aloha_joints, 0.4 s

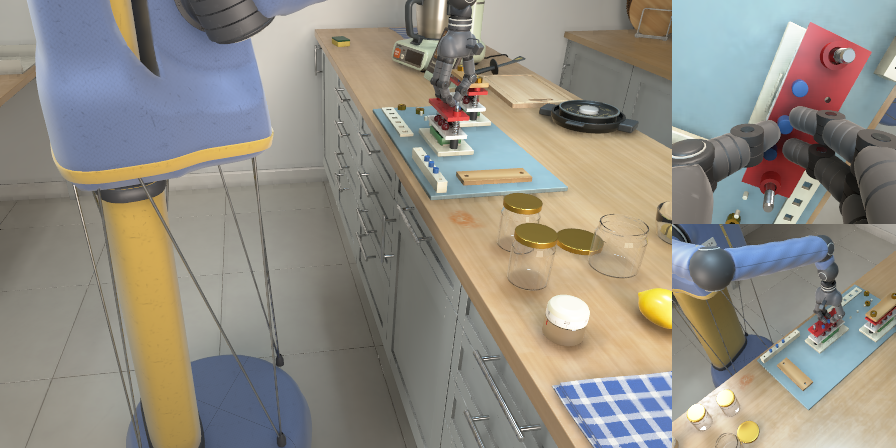R joints 114 19 -118 106 -65 16 -9, 728 -19 1064, 0 0 -100, -100 -6 0, 4, tips 0 -15 176, 15 14 178, -15 10 177. Torso joints 777. Base. Camera -206 -1273 1518, 37 79 -48, 91 -42 0
[1.982, 0.339, -2.058, 1.849, -1.140, 0.272, -0.157, 0.03, 0.000, -0.015, 0.176, 0.015, 0.014, 0.178, -0.015, 0.010, 0.177, 0.777, 0.000, 0.000, 0.000]

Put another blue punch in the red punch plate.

[1.989, 0.336, -2.068, 1.851, -1.129, 0.276, -0.154, 0.06, 0.000, -0.017, 0.176, 0.015, 0.016, 0.178, -0.015, 0.013, 0.177, 0.777, 0.000, 0.000, 0.000]
